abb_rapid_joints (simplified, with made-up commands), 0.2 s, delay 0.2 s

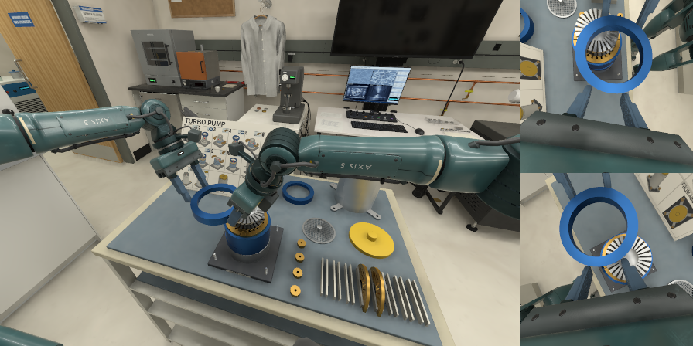R joints 98 9 -95 95 -91 60 18, 432 128 209, 15 42 -90, 94 -34 0, 52. L joints 107 55 -110 86 -54 81 -84, 479 263 213, -14 -41 -90, -95 33 0, 52. Torso joints 462. Base. Head 11 34. Camera 116 17 548, 81 16 -57, 20 -98 0
T_ROB_R: MoveAbsJ [97.8,8.7,-95.2,94.9,-90.5,60.1,17.6], v10, fine, tool0;
T_ROB_R: g_MoveTo 52.3;
T_ROB_L: MoveAbsJ [106.8,55.3,-110.5,85.7,-54.1,80.8,-84.2], v10, fine, tool0;
T_ROB_L: g_MoveTo 51.9;
Set_torso [462.2];
Set_base [0.0,0.0,0.0];
Set_head [11.5,34.4];

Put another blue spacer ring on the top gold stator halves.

T_ROB_R: MoveAbsJ [96.2,17.7,-95.0,99.0,-90.4,58.3,12.0], v200, fine, tool0;
T_ROB_R: g_MoveTo 50.3;
T_ROB_L: MoveAbsJ [103.8,47.2,-108.4,84.2,-52.5,76.4,-79.7], v200, fine, tool0;
T_ROB_L: g_MoveTo 49.9;
